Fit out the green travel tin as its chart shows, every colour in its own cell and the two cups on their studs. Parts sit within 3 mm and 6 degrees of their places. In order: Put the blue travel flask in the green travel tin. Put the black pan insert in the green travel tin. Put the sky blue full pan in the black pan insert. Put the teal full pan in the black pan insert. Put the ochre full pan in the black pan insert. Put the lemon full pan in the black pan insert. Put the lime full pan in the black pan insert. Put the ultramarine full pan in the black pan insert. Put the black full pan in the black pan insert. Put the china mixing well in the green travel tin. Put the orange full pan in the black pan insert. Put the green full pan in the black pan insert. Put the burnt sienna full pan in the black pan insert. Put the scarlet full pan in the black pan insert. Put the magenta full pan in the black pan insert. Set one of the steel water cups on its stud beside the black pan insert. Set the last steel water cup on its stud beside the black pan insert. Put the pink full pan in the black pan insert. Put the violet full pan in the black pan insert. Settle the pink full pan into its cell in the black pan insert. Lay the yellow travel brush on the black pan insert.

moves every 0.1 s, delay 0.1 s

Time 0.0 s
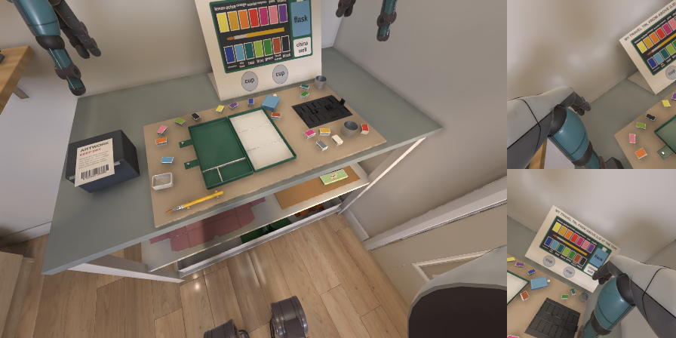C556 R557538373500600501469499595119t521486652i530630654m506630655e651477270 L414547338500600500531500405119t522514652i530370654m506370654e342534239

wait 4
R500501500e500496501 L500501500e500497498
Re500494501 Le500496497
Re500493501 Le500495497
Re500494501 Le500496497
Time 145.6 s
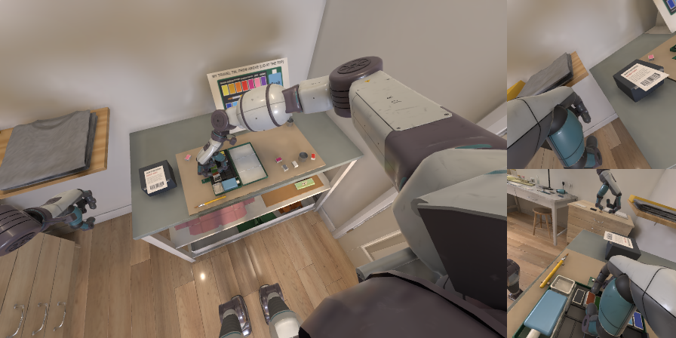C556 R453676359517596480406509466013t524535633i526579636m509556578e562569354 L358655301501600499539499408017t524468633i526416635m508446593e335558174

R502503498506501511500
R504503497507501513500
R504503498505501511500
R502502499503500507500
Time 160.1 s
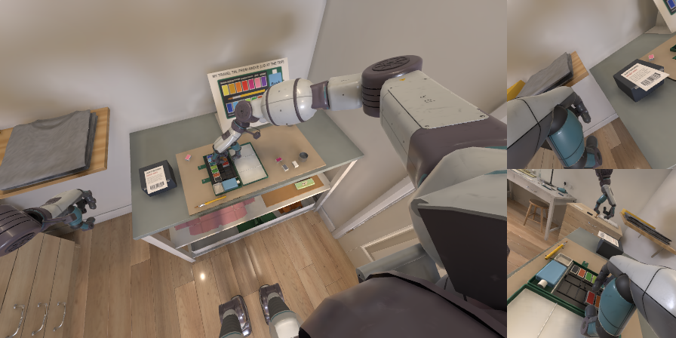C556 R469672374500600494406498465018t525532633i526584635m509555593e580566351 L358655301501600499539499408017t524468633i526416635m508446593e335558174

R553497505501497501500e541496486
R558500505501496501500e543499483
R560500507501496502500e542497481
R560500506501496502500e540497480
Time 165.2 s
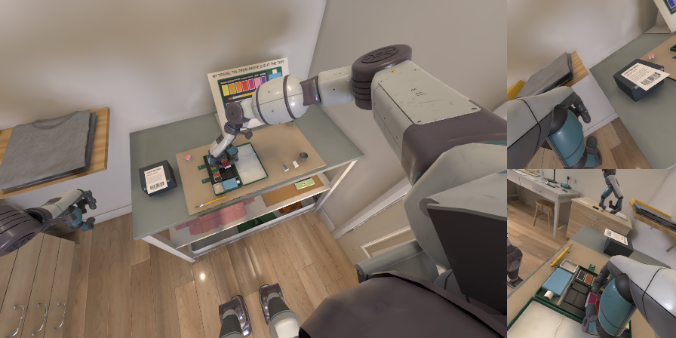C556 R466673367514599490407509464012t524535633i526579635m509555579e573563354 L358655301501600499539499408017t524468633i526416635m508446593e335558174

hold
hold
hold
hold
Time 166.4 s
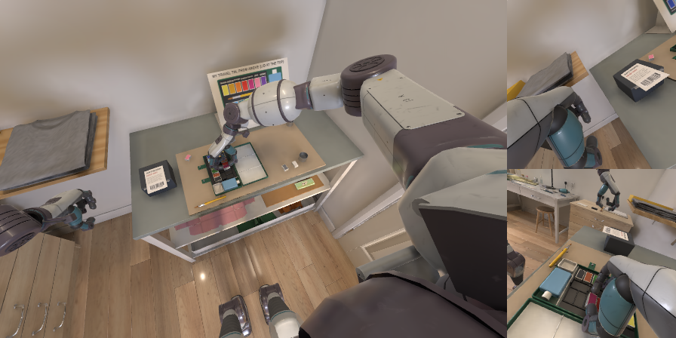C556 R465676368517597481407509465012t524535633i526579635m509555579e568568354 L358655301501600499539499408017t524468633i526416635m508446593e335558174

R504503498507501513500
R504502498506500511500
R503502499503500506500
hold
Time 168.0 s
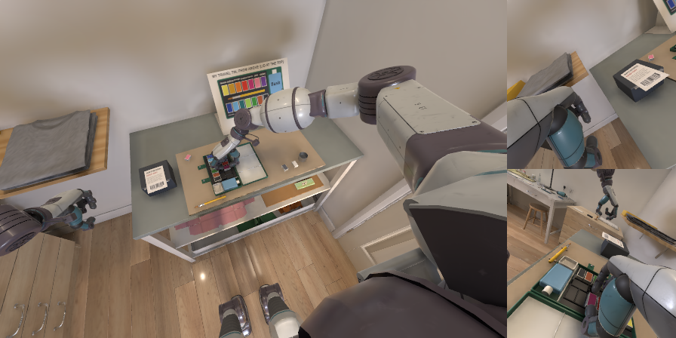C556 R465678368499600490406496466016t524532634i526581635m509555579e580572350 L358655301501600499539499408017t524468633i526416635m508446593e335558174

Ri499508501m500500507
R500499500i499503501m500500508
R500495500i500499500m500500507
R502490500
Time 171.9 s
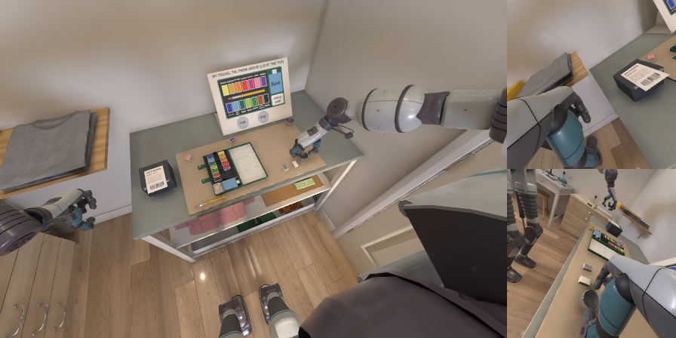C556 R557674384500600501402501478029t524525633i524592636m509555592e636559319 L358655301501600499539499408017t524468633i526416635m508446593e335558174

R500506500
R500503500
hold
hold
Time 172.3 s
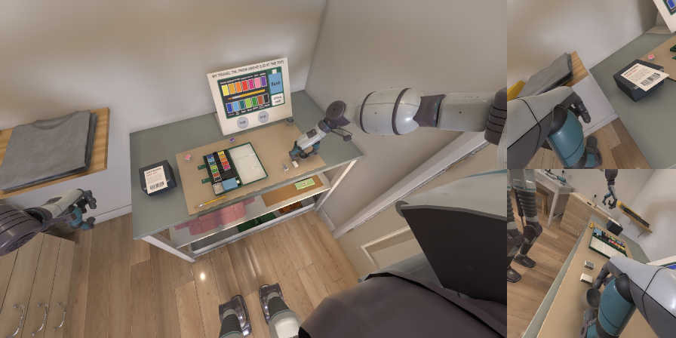C556 R556678384500600501402501479029t524525634i524592636m509555592e636560319 L358655301501600499539499408017t524468633i526416635m508446593e335558174

Rt500502500
Rt500505500i501496500
Rt500505500
Rt500505500
Ri500495500
Rt500499499i500498499
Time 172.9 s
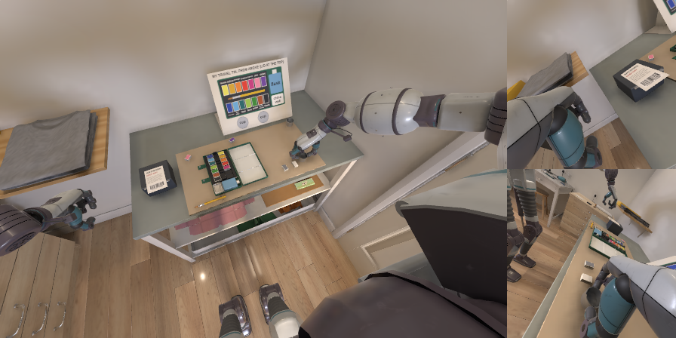C556 R556678384500600501402501479022t524529634i525589636m509555592e636560319 L358655301501600499539499408017t524468633i526416635m508446593e335558174

Rt500501499i500495498m500500497
Rt500505498i501494497m500499496
R500499500t501506498
R500495500t501507498i501493498m500500496
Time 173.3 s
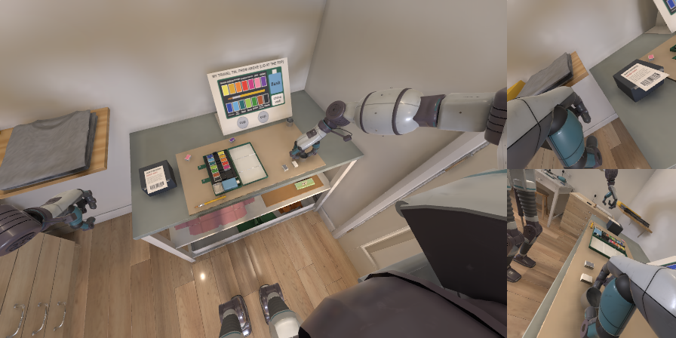C556 R556678384500600501402501479021t524529633i525586635m509554589e636560319 L358655301501600499539499408017t524468633i526416635m508446593e335558174

R499488500m500500496
R493479498500499500500m500500496
R484474496m500500496e502488501
R468477491e496490507
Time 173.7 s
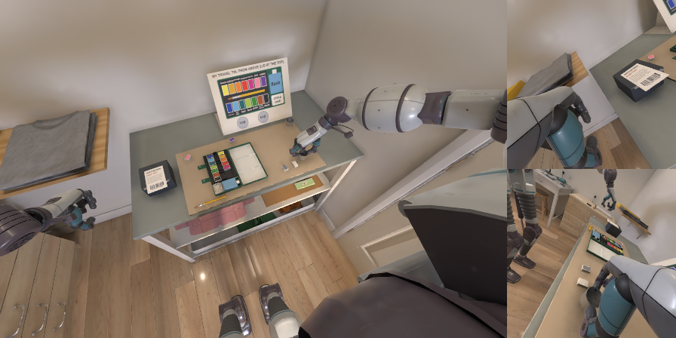C556 R554671383500600501402500478020t524530633i525586635m509554585e637558318 L358655301501600499539499408017t524468633i526416635m508446593e335558174

R454483488499498500500m500500496e490495512
R444491485499497500500e483500518
R441497484500497500500m500501497e478502521
R440500483500497500500e474503523
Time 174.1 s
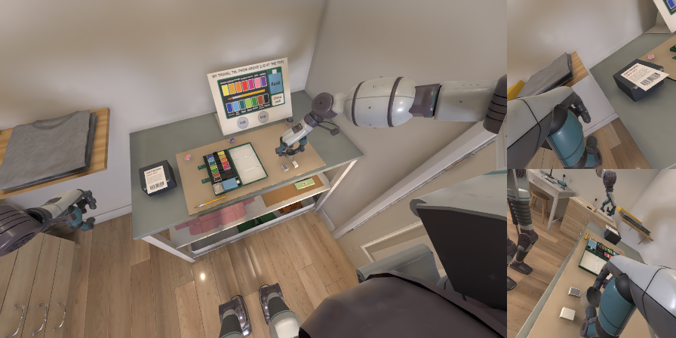C556 R535665378500600501403501476020t525530633i525586635m509554581e633556323 L358655301501600499539499408017t524468633i526416635m508446593e335558174

R440500483500497500500e472504524
R440500483500497501500e469504525
R440500483e467503525
R440498484500498501500e464502524
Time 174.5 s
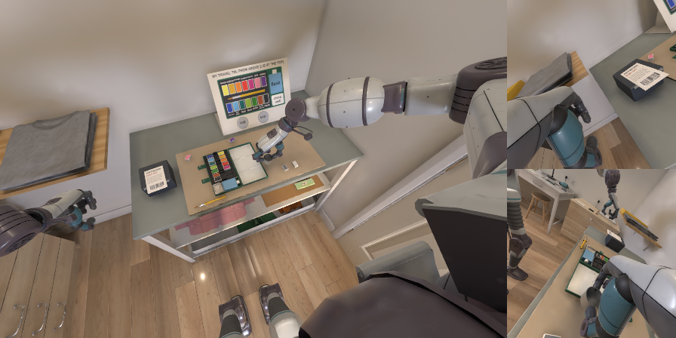C556 R510666370500600501404501472021t525530633i525586635m509555579e621557333 L358655301501600499539499408017t524468633i526416635m508446593e335558174

R440500484500497500500e460504524
R440500484500497500500e458503524
R440500483500497501500e456503523
R441500483e454503521
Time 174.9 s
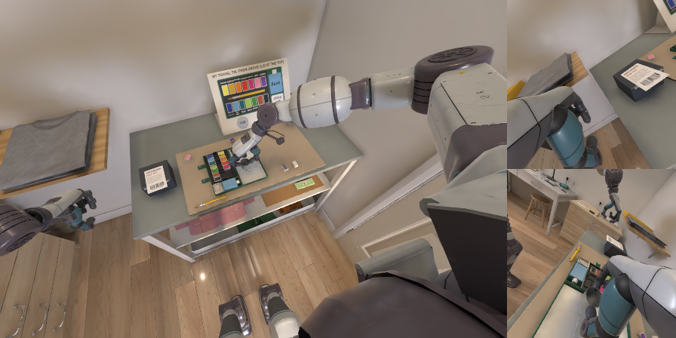C556 R484665364501600500405501468021t525530633i525586635m509555579e604558344 L358655301501600499539499408017t524468633i526416635m508446593e335558174

R440499484501498501500e452502519
R440500484501497500500e449503517
R441501483500497500500e448504514
R445501485500498501500e451504511
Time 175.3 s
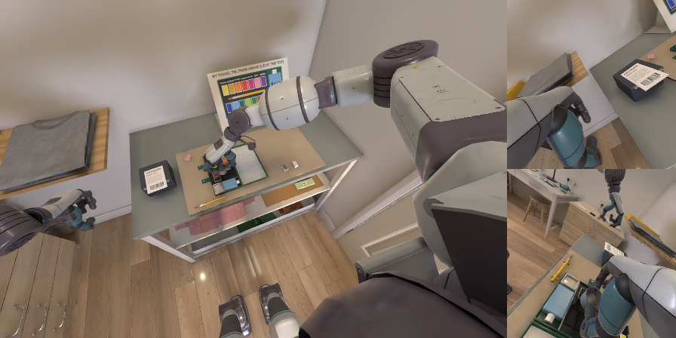C556 R459666357500600501407501464021t525530633i525586635m509555579e583559352 L358655301501600499539499408017t524468633i526416635m508446593e335558174

R452504487500498501500e457505508
R468508491e469507504
R482508495501499501500e483507501
R493505499
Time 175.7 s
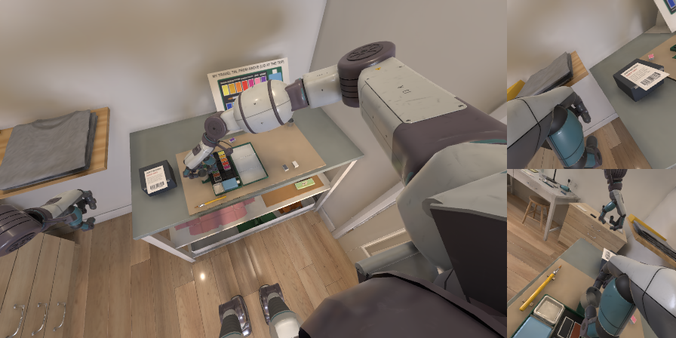C556 R442668352500600500407500462021t525530633i525586635m509555579e565562355 L358656301501600499539499408017t524468633i526416635m508446593e335558174

hold
hold
hold
hold
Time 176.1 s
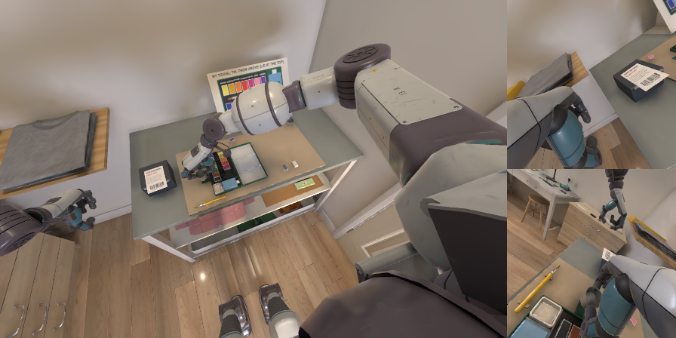C556 R440669352499600501408500462021t525530633i525586635m509555579e563563355 L358655301501600499539499408017t524468633i526416635m508446593e335558174

R500507501499500499500
R499512502498500498500
R499515501
R500512501500500499500
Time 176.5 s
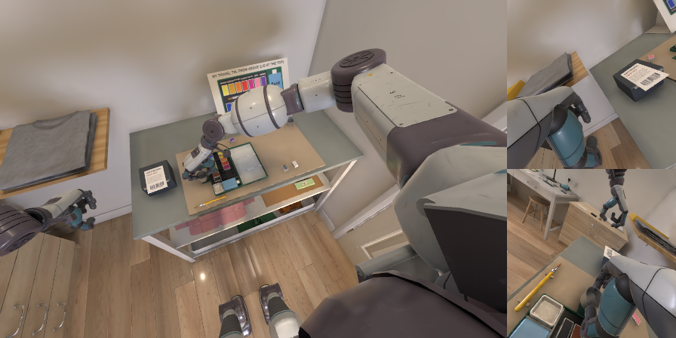C556 R440672352501600499408501462021t525530633i525586635m509555579e562565355 L358655301501600499539499408017t524468633i526416635m508446593e335558174

R500510500
R500507499
R500504499
R500503500
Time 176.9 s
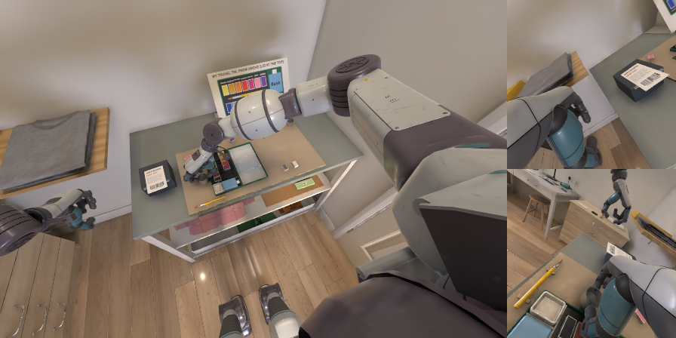C556 R441676352502600499408501462021t525530633i525586635m509555579e560568354 L358655301501600499539499408017t524468633i526416635m508446593e335558174

R500504500
R500504500
hold
hold
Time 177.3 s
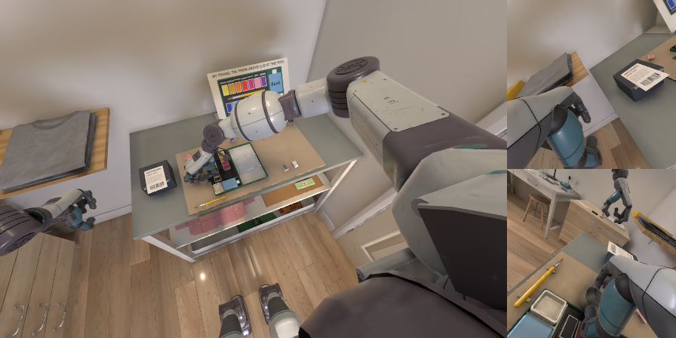C556 R441677352502600499408501462021t525530633i525586635m509555579e560569354 L358655301501600499539499408017t524468633i526416635m508446593e335558174

Rt500505499i501494499m500501499
Rt499503499i500496499
Rt499502499i500497499
Rt500501500i500499500m500499500
Rt501500500i500499500m500499501
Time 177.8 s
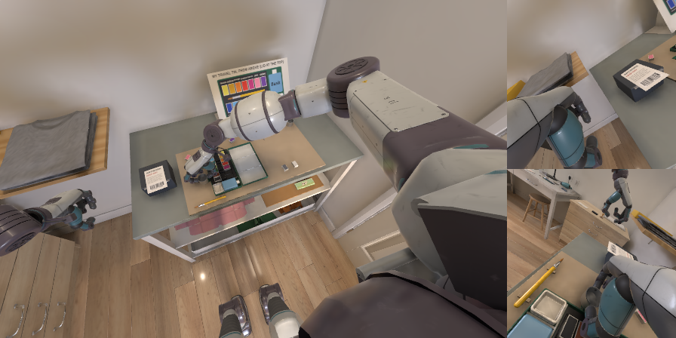C556 R441677352502600499408501462021t524530633i525586635m509556578e560569354 L358655301501600499539499408017t524468633i526416635m508446593e335558174

Rt500499500i500500499
Rt500498500i500501500
hold
Rt500496500i500503500
Rt500496500i500503500
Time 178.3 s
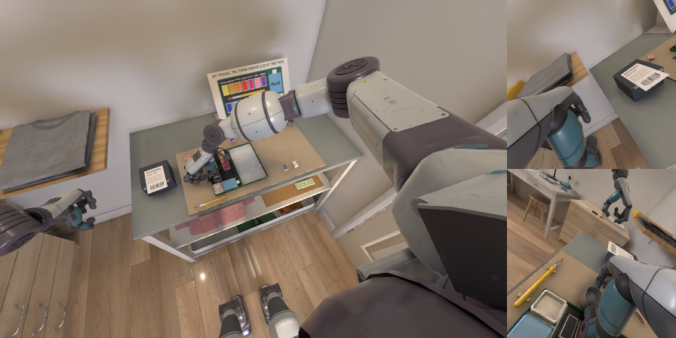C556 R441677352502600499408501462024t525528633i525588635m509555579e560569354 L358655301501600499539499408017t524468633i526416635m508446593e335558174

Rt500497500m500500501
Rt500499500m500499506
R500499500t500501500m500498509
R500495500m500499509e499494502
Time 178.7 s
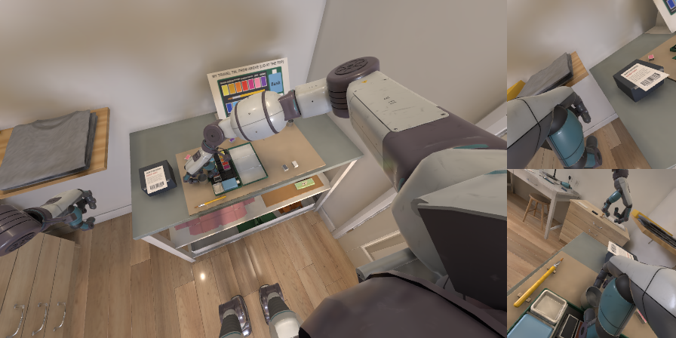C556 R441677352502600499408501462028t525524633i525591635m509555581e560569354 L358655301501600499539499408017t524468633i526416635m508446593e335558174

R501489501m500500507e501490502
R505482505500501500500m500501505e508486502
R512478510500503500500e515485501
R523481519500505500500e525486500
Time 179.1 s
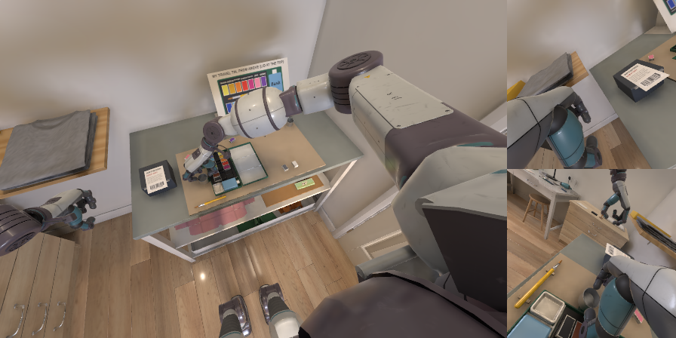C557 R441674352502600499407501462027t524525633i525591635m509554590e562565355 L358655301501600499539499408017t524468633i526416635m508446593e335558174

R533485528500508500500e533488497
R542493535499510500500e538493494
R545497539500510500500e539495492
R547500540500510500500e538498491
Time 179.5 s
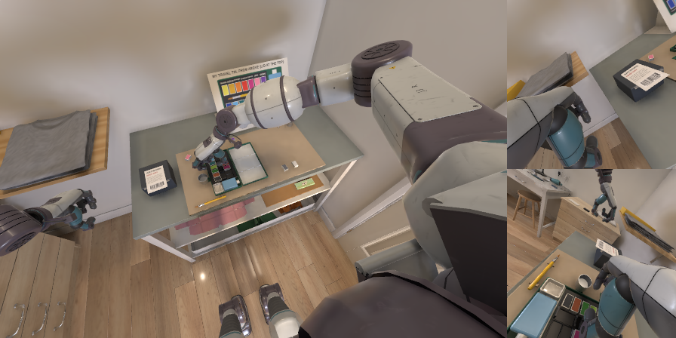C556 R454667364501600499404501472027t524525633i525591635m509554593e574560354 L358655301501600499539499408017t524468633i526416635m508446593e335558174

R546501540500511500500e536498490
R546499540500511500500e533498489
R546499540501511500500e530498489
R547501540501511499500e528499489
